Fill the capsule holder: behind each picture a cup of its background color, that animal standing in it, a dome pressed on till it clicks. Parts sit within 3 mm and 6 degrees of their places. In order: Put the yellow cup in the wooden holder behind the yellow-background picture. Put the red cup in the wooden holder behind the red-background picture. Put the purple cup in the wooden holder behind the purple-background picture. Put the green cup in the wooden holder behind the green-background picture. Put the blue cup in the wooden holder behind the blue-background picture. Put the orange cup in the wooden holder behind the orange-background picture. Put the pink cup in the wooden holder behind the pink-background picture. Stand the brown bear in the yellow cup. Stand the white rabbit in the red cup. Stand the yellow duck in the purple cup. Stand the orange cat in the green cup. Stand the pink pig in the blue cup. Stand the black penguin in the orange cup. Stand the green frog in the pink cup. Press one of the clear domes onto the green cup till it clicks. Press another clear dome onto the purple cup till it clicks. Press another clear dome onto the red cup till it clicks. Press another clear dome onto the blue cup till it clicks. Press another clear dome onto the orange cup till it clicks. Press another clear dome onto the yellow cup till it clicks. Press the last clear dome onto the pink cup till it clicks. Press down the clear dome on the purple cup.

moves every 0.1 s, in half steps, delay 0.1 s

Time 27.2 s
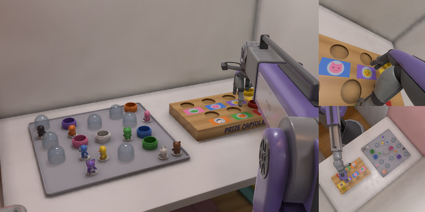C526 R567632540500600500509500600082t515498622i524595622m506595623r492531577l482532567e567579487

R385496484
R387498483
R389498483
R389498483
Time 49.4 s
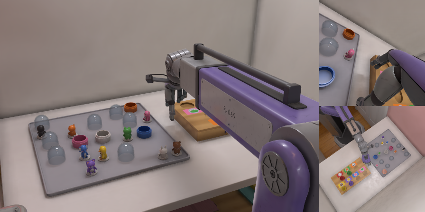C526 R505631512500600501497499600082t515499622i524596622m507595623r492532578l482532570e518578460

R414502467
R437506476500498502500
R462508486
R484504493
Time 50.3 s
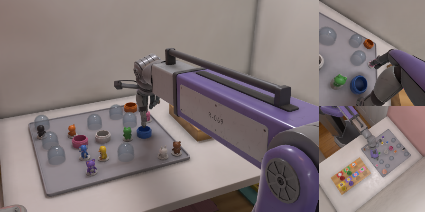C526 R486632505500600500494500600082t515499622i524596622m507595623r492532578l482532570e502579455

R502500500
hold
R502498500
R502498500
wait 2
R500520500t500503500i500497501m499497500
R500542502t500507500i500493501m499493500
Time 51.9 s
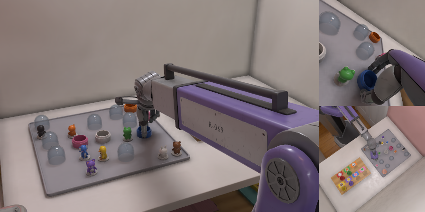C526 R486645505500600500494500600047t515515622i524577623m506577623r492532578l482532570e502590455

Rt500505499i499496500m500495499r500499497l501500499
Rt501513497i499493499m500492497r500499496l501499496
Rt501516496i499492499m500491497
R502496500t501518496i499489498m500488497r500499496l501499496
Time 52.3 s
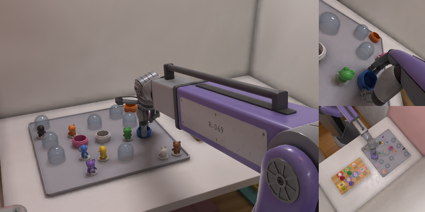C526 R486645505500600500494500600044t515516622i524574623m506574623r492531576l483532567e502590455

R502484500t501519496i499489499m500489498r500499496l501499496
R507468504r500499496
R523450517i499490499r500499496l501500496
R543440533r500499496l501500496
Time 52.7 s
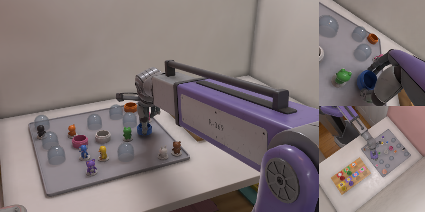C526 R487641506500600500494500600043t515516622i524573623m506574623r492530572l483531563e502588456

R565450548
R578468562r500499496l500500497
R584484569r500499496
R586492570
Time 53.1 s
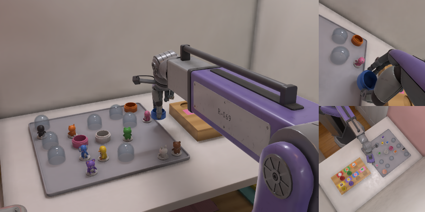C526 R500632517499600500494500600043t515516622i524573623m506574623r492529568l483531559e512580464

R588496570r500500496l500500499
R588496570
R588496568
R588496568
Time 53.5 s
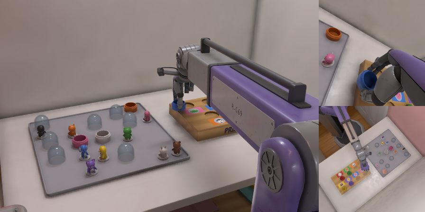C526 R518632531499600500494500600043t515516622i524573623m506574623r492528565l483531557e526579477

R586496568
R586496568
R581500563
R571502555
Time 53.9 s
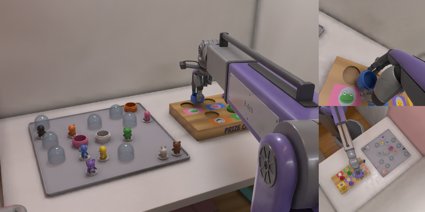C526 R535631545499600499494500600043t515516622i524573623m506574623r492528564l483531557e541579491

R552506539
R532506523
R512504509
hold
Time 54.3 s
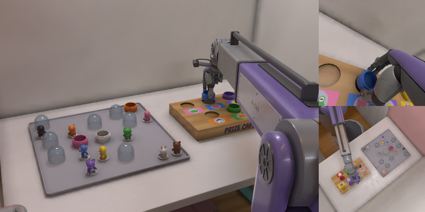C526 R545633553499600500494500600043t515516622i524573623m506574623r492528564l483531557e551580500

hold
hold
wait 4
R499504496
R499510496
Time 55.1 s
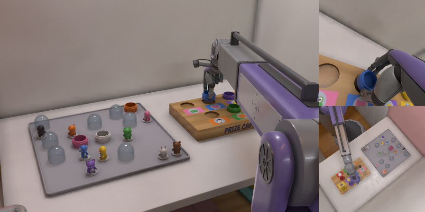C526 R545633553500600500494500600043t515516622i524573623m506574623r492528564l483531557e551581500

R500514498
R500516500
R500516498
R500512498
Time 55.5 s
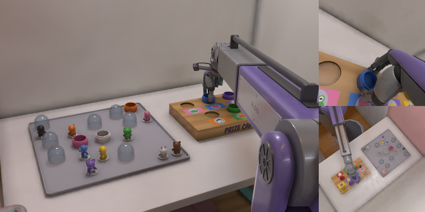C526 R545636553500600500494500600043t515516622i524573623m506574623r492528564l483531557e551583500

R500506498
hold
hold
R500498498500498500500t501514498i500493499m499492498
R500498498500494500500t500505500i500498500m500497500r500500499
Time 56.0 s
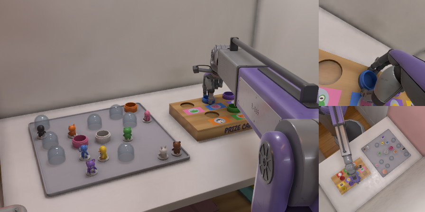C526 R545638553500600500494500600043t515516622i524573623m506574623r492528564l483531557e551585500

R500498498500492500500t500499500i500501500m500501500r499500500
R500498498500494500500r499500500
R500500500500494500500t500499500i500501500m500501500r500500499
R500498500500494500500i500501500m500501500r501500500
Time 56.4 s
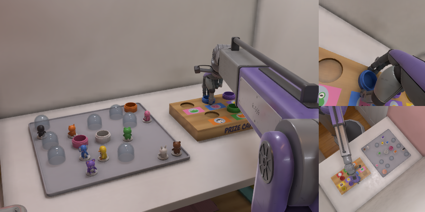C526 R545638553500600500490500599046t515514622i524575623m506575623r492528565l483531557e552585500

R500494498t500497500i500503500m500503500
R498490499t500494500i500508500m500510500r500500503l500500503
R481478498t500492500i500511500m500511500l500500505
R460468497t500491500i500512500m500512500r499502509l500501510
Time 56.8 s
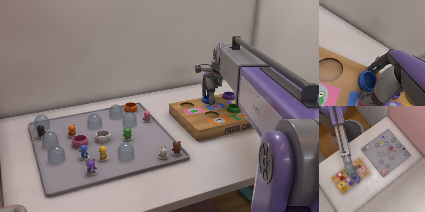C526 R544637553500600500488500599056t515510622i524580623m506581623r493528566l483531558e552584500

R431470496500502500500t500490500i500511499m500511500l500501506
R409480497t500491499i500509498m500510499r499501505
R392488497500502500500t500495500r499501503l500501502
R386492496500504500500t500499500r500501503l500501502
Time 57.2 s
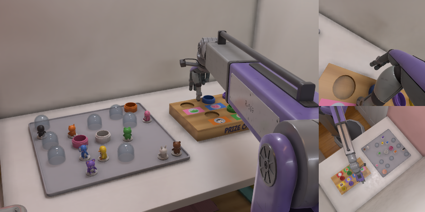C526 R529632552500600500489500599080t515498622i524593622m506594623r492530574l482531565e541580500

R388494495t500501500m500501500r500501503l500501502
R388496495500502500500l500501502
R388496495500502500500l500500504
R388496495500504500500
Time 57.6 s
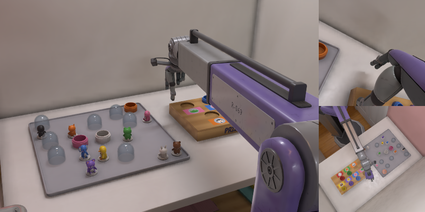C526 R507631552500600499491501600082t515499622i524595622m506596623r492531577l482532567e521579500

R388496495l500500502
R390496495502502501500l500500501
R396498496502502501500
R407502497500502500500
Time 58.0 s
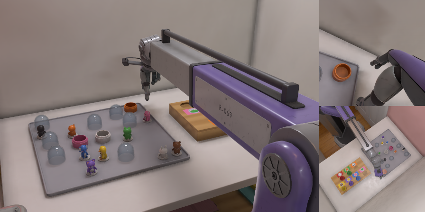C526 R484631551500600500493500600082t515499622i524595622m506596623r491531578l482532570e501579500

R432506498500502500500
R460508497
R485504497
hold
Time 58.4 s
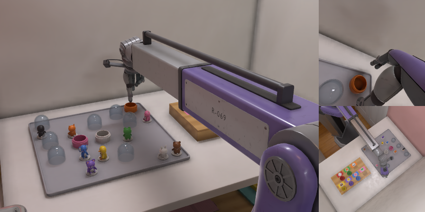C526 R472633551500600500494500600082t515499622i524595622m506596623r491531578l482532570e487580500

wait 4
R501496498
hold
hold
R502498500
hold
R502502500t500502500i500498500m500498500
R502520500t500505500i500495501m500494500
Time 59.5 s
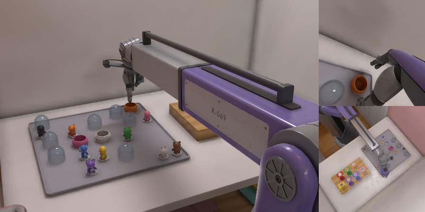C526 R472632551500600500494500600082t515499622i524595622m506596623r491531578l482532570e487580500

R500538502t500509500i500492501m500491500
R500550502t500511500i500490501m500489500
R500550500t500511500i500489500m500489500
R501536498t500508500i500489500m500489500
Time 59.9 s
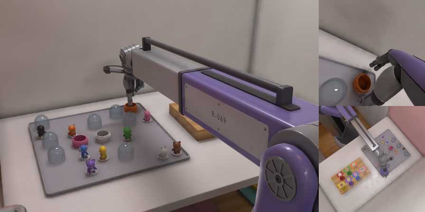C526 R472639551500600500494500600066t515507622i524588623m506588623r491531578l482532570e487586501

R501520498t500506500m500489500
Rt500505500i500494500m500495500
Rt500506500i500495500m500495500
Rt500498500i499499500m500499500
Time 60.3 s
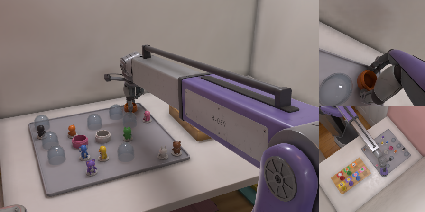C526 R472645551500600500494500600046t516515622i524577623m506576623r491531578l482532570e487591501

Rt500504499i499496500m500495499r500499497l501500499
Rt500512498i499493500m500492498r500499496l501499496
Rt501515497i499492499m500492498l502499496
Rt501517497i499489499m500488498r500499496l502499496
Rt501519496i499489498m500488497r500499496l502500496
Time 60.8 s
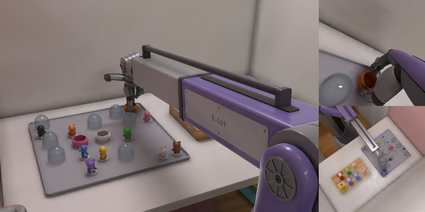C526 R472645551500600500494500600043t515516622i524574623m506574623r492530575l483531567e487591501

R501482498r500499496l501499496
R509466496r500499496l501499496
R530448489t501519496r500499496l500499496
R553440479
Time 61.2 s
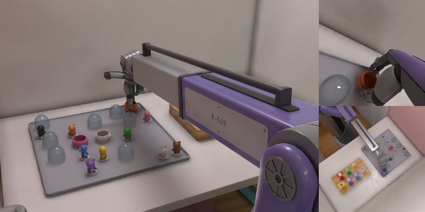C526 R472642551500600500494500600042t515516622i524572623m507573623r492529571l484530562e487588501

R578448472i499491499r500499496
R597468465r500499496l500501499
R606486461
R608492460
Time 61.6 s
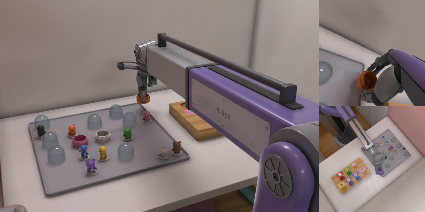C526 R486633546500600500494500600042t515516622i524572623m507573623r492528568l483530558e500580495

R608494460r500500497l500501499
R608496460
R606496461
R606496461
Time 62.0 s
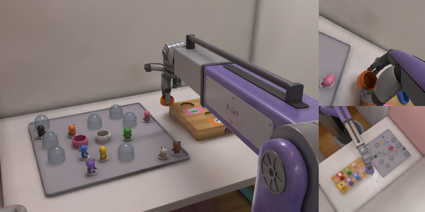C526 R508632538500600501494499600042t515516622i524572623m507573623r492528565l483531557e520579486

R606496461
R606498463
R599500465
R587502467
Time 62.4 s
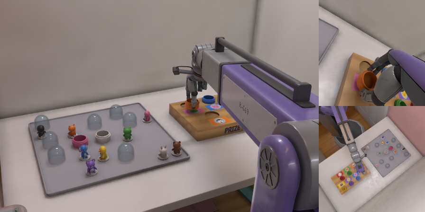C526 R530631530500600501494499600042t515516622i524572623m507573623r492528565l483531556e539579478

R562506475
R540508485
R519506493
hold
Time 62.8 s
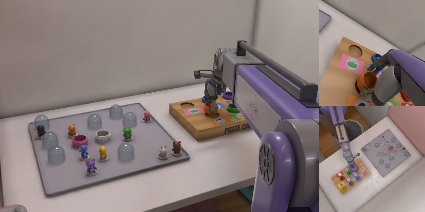C526 R544632525500600500494500600042t515516622i524572623m507573623r492528565l483531556e550580473

hold
hold
Rt502520495r500501498
hold
R498500500
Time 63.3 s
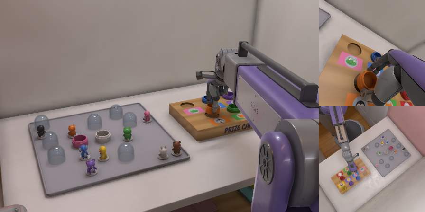C526 R545633525500600500494500600042t516516622i524573623m507573623r492528564l483531556e551580473

Rt502519496m499489497
hold
R500498498
hold
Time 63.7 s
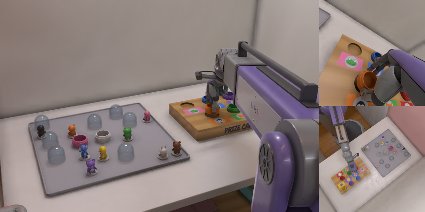C526 R544633525500600500494500600042t516516622i524573623m506573623r492528564l483531556e550580473

hold
R500504500
R500510500
R500514500
R500514498
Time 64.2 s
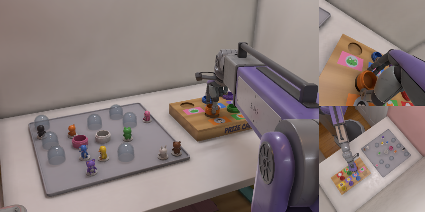C526 R544634525500600500494500600042t517516622i524573623m506573623r492528564l483531556e550581473

R500514498t500519496
R500514498
hold
hold
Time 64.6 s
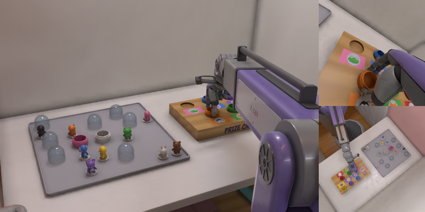C526 R544637525500600500494500600042t516516622i524573623m506573623r492528564l483531556e550584473

hold
R500498500500502500500t500514497i499493499m500492498
R500500500500506500500t500505500i500498500m500497500r500500499
R500500498500506500500t500499500i500501500m500501500r500500501
R500498498500506500500r499500500
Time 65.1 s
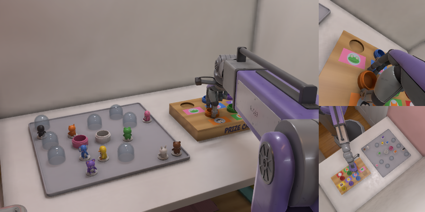C526 R544638525500600500496500600043t516515622i524573623m506573623r492528564l483531556e550584473

R500498498500506500500t500499500i500501500m500501500r500500499
R500498498500506500500i500501500r500500499
R498496499500504500500t500497500i500503500m500503500
R496490499t500494500i500508500m500508500r500500503l500499504
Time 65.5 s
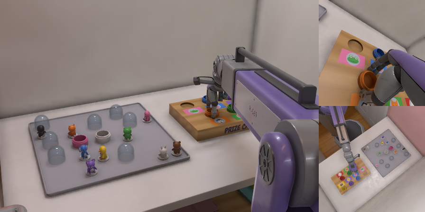C526 R544638525500600500500500600046t516514622i524575623m506575623r492528564l483531556e549584473

R482478494500502500500t500492500i500511500m500511500r500499505l500500504
R462468486t499491500i500512500m500512500r499502509l500500506
R430470475500502500500t499491500i500512499m500512500r499501506l500501509
R406480469500504500500t499491499i500510498m500511499r499502507l500501509
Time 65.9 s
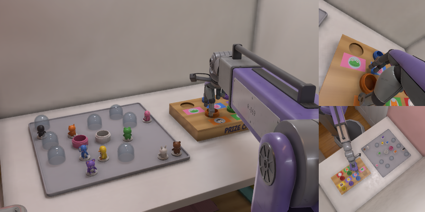C526 R541634524500600500502500600065t516506622i524586623m506585624r492528569l483531560e546581471

R391490464500504500500t500495500r500501503l500500505
R388496463500504500500t500498500r500501503l500500504
R386498461500504500500t500501500r500501502l500501502
R388498463l500501502
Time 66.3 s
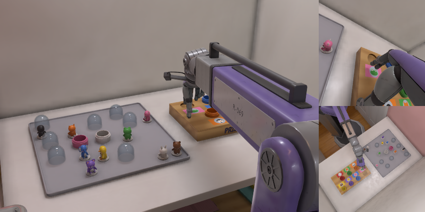C526 R520631518500600500504500600083t515498622i524595622m506596623r492530576l482531568e528579465

R388498463498504500500l500501502
R388496463499504502500
R388496463500504502500
R390498462500504502500
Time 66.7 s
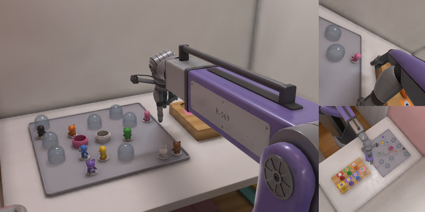C526 R497631510500600500508500600082t515499622i524595622m506596623r491531578l482532570e508579459

R390498462
R391498464498504500500
R391496464
R389496464500504500500
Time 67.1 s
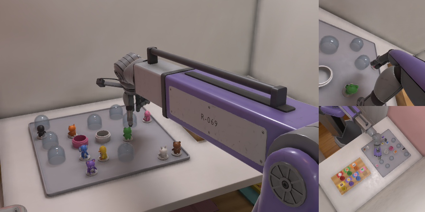C526 R474631502500600500510500599082t515499622i524595622m506596623r491531579l482532570e488578453

R388498463500504502500
R391498464500504502500
R400500466
R408502468500502500500
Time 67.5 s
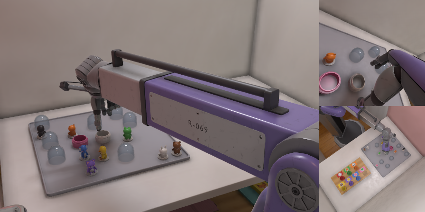C526 R452631495500600500514500599082t515499622i524595622m506596623r491531579l482532570e468578448

R433506477
R458508485498502500500
R482506494
hold
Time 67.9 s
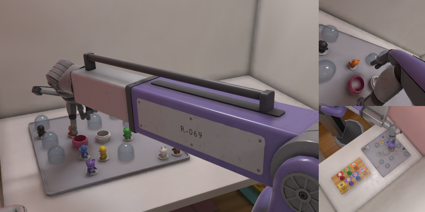C526 R437632490501600500515500599082t515499622i524595622m506596623r491531579l482532570e454580445

R502498500500500502500
hold
hold
R500520500t500503500i500497501m500496500
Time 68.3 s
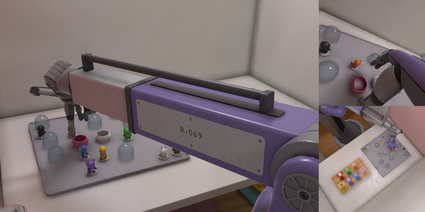C526 R436632490500600500515500599082t515499622i524595622m506596623r491531579l482532570e454580445

R500542500t500507500i500493501m500492500
R500552500t500510500i500490501m500489500
R502546501t500511500i500489501m500488500
R502536500t500509500i500489500m500489500
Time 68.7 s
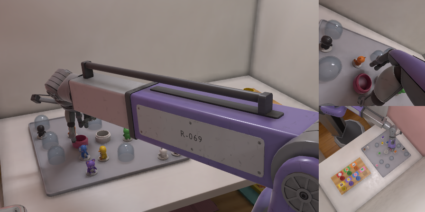C526 R436639490500600500515500599070t515505622i524589623m506589623r491531579l482532570e453586445

R502520500t500507500i500489500m500489500
R502508500t500506500i500494500m500495500
Rt500506500i500495500m500495500
Rt500507500i500497500m500496500
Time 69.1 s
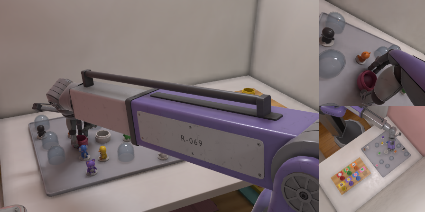C526 R436645490500600500515500599047t515515622i524576623m506577623r491531579l482532570e453590445

Rt500500499i499497500m500497500r500500499
Rt501507498i499494499m500494498r500499496l501500497
Rt501514497i499491499m500491497l501499496
Ri499493499m500492498r500499496l502499496
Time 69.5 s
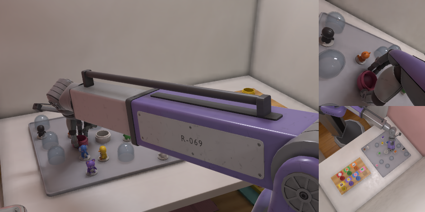C526 R436645490500600500515500599044t515515622i524574623m506575622r492531577l482532569e453590445

R502496500t501518497i499490499m500490498r500499496l501499496
R502482500r500499496l501500496
R504466501t501518496m500490498r500499496l501499496
R514444507500498500500r500499496l501500496
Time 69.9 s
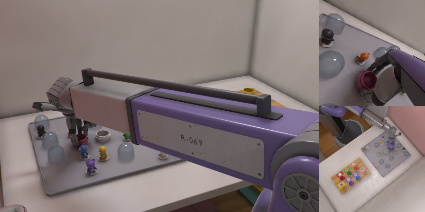C526 R436643490500600500515500599043t515516622i524573623m506574623r492530573l483531563e453590445

R530430515t501519496r500499496l501500496
R555434532500496500500
R576452546500494500500r500499496l500500498
R590474553500492500500
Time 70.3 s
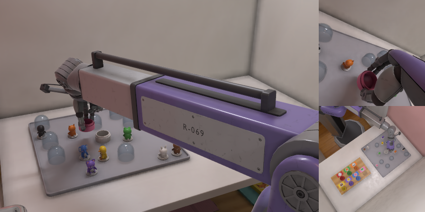C526 R444631495500600500513500599043t515516622i524573623m506574623r492529569l484531559e459579448

R595486556500490500500m500490497r500500496l500500498
R596494558500490500500
R593498556502492500500
R595498556502492500500r500500497
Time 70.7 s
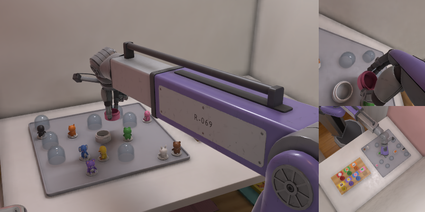C526 R462628507500600499506501600042t515516622i524573623m506574623r492528566l484531556e477576457

R595498556500492500500
R595498556500492500500
R595498556500492500500
R595498556502492500500
